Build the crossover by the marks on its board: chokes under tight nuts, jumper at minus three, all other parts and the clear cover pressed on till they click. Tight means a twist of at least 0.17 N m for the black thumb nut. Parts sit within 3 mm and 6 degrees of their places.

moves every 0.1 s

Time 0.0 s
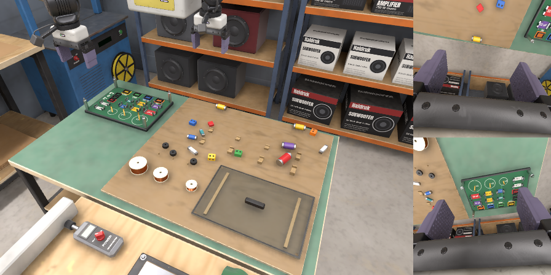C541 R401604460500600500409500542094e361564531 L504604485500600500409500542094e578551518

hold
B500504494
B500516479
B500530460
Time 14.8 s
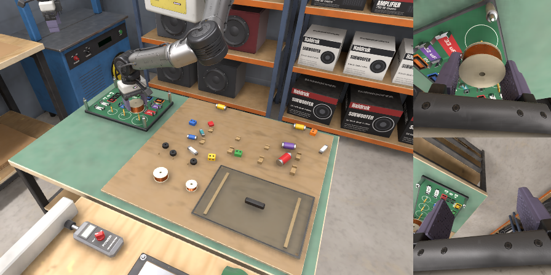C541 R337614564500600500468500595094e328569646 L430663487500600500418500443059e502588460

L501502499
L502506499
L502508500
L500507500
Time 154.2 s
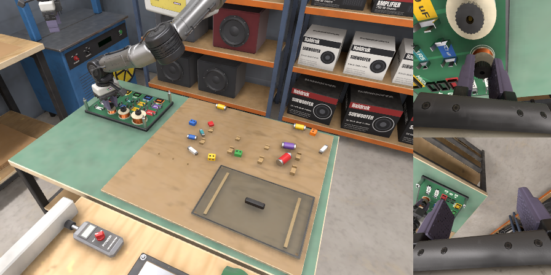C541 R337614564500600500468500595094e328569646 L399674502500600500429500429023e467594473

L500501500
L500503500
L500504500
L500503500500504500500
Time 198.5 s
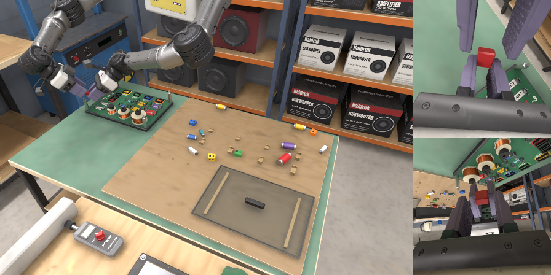C541 R386643481557579524461500592035e363593550 L390650483427561469461500592019e491592462

R507510503
R504505502
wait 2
R500500500500500500465
hold
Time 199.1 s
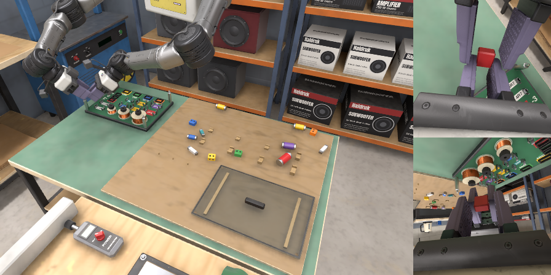C541 R388645482557579524461500592035e362595551 L390650483427561469461500592019e491592462

hold
hold
hold
hold
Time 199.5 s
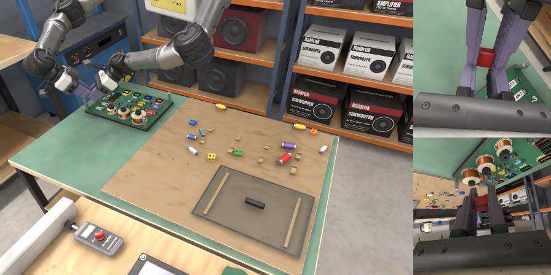C541 R388645482557579524461500592019e362595551 L390650483427561469461500592019e491592462

hold
hold
L500500500500500500513
hold
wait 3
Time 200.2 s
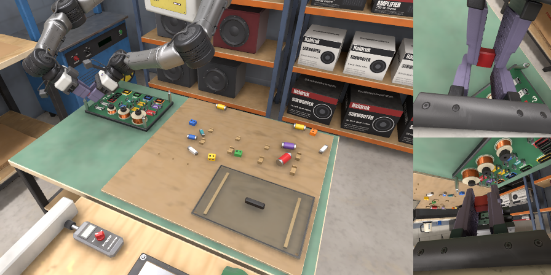C541 R388645482557579524461500592019e362595551 L390650483427561469461500592032e491592462

hold
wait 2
R494492497 L506494503
R489484497499499501500 L514488505
R487479508498497503500 L523482505
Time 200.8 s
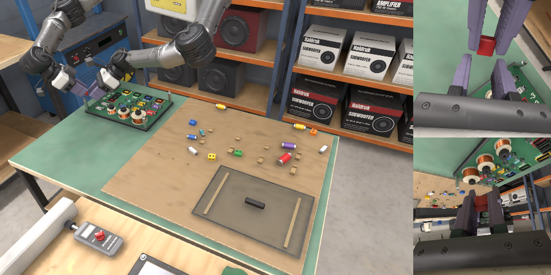C541 R386642481556579524460500592019e362593551 L393648484427561469461500592032e493591462

R490482524498493506500 L530480504
R499492540496488510500 L536482498e535484491
R508504549493483513500 L540486489
R515514554491480514500 L541490482
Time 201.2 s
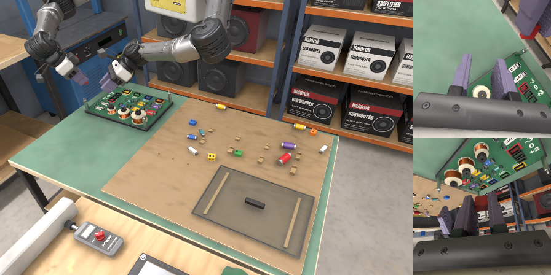C541 R385639495541587526447500585019e349589563 L406640483427561469461500592032e507585459

R517520557489478515500e473497537 L540494480
R517529555487478515500e479501533 L533496481
R515539550486477514500e485508529 L525497484
R512546539486478512500e492515522 L514498491
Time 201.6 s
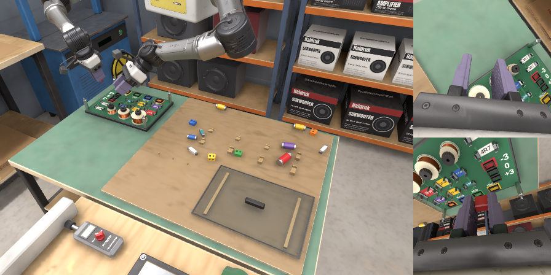C541 R391650517515597517423500564019e340590576 L420638476427561469461500592032e524582459

R508548526486480510500 L506499496
R503542513488484507500
R501534505491489505500
R500521501494493503500
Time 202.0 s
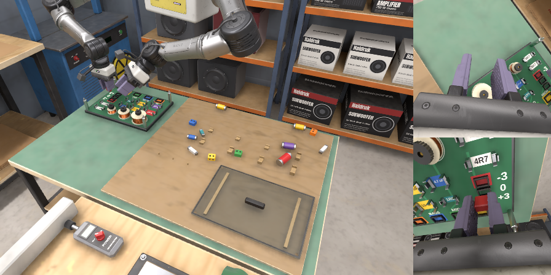C541 R393667524501600502410500544019e339597581 L422638475427561469461500592032e526581459

hold
hold
hold
hold
R500501500
